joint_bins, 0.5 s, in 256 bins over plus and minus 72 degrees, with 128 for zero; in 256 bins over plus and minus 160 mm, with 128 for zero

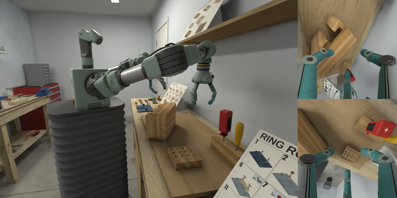R joints 127 61 -115 87 -116 124 -88, 469 -441 289, -3 1 -100, -36 -93 0, 75, tips 0 -45 146, 40 23 146, -39 23 146. L joints 104 12 -80 108 -131 98 91, 485 -91 305, 42 -32 -85, 87 43 26, 76, tips 0 46 146, 40 -23 147, -40 -23 147. Torso joints 405. Base. Camera -107 -914 462, 50 84 -22, 86 -51 -1

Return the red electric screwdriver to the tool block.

done
